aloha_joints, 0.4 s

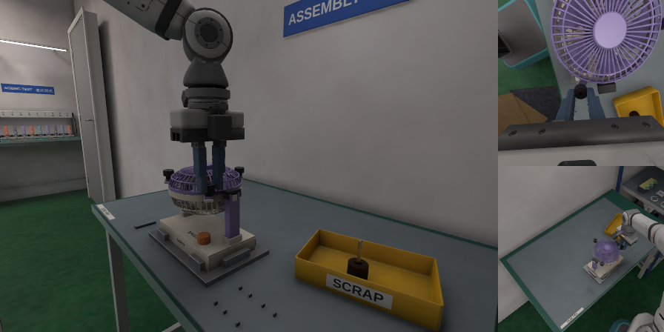R joints 43 14 106 0 60 -114, 401 -323 166, 0 0 -100, 94 -33 0, 19. Torso joints 372. Base. Camera 98 -593 275, 83 53 -19, 54 -84 1
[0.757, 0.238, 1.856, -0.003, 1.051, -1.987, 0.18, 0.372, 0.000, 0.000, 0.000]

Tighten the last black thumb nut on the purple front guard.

[0.755, 0.227, 1.872, -0.004, 1.046, -0.997, 0.09, 0.372, 0.000, 0.000, 0.000]
